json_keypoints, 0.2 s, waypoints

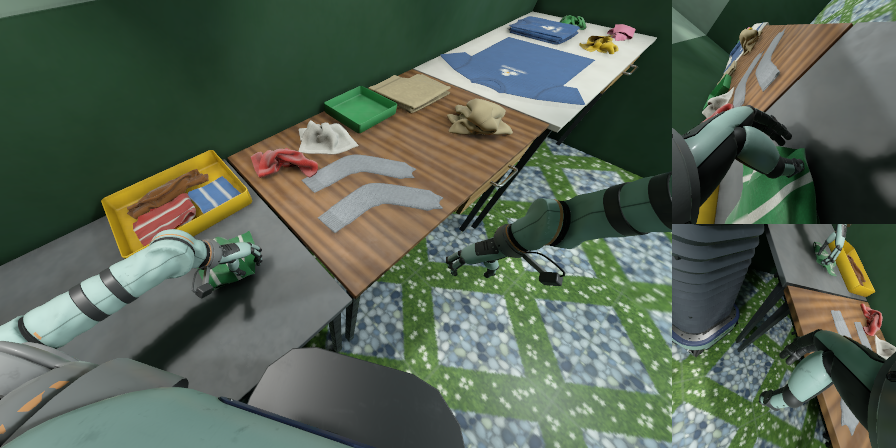R 422 -209 853, 0 -24 -97, 2 97 -24, 53, tips 13 7 104, 18 72 106, 3 72 105. L 332 319 809, -1 -2 -100, -86 51 0, 31, tips 13 -17 105, 18 -61 106, 4 -61 106. Base. Head 14 49. Camera 120 20 1383, 56 16 -81, 25 -97 -2
{"right": {"points": [423.0, -180.5, 970.0, 421.9, -244.6, 862.2, 423.0, -173.9, 844.8], "thumb": [12.5, 6.6, 104.3], "index": [17.7, 71.9, 105.5], "middle": [3.2, 72.1, 105.1]}, "left": {"points": [333.4, 322.0, 928.7, 310.3, 332.2, 808.7, 354.2, 306.1, 808.9], "thumb": [12.7, -17.3, 104.9], "index": [18.1, -60.5, 105.7], "middle": [3.8, -61.4, 105.7]}, "base": [0.0, 0.0, 0.000], "head": [0.250, 0.848]}

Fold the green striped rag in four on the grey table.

{"right": {"points": [422.9, -180.5, 970.0, 421.9, -244.6, 862.1, 423.1, -173.7, 844.7], "thumb": [12.6, 6.5, 104.3], "index": [17.7, 72.4, 105.4], "middle": [3.3, 72.3, 105.2]}, "left": {"points": [333.5, 321.7, 921.6, 310.4, 332.0, 801.5, 354.3, 305.9, 801.7], "thumb": [12.9, -17.5, 104.9], "index": [18.1, -60.6, 105.7], "middle": [3.9, -61.5, 105.6]}, "head": [0.248, 0.848]}
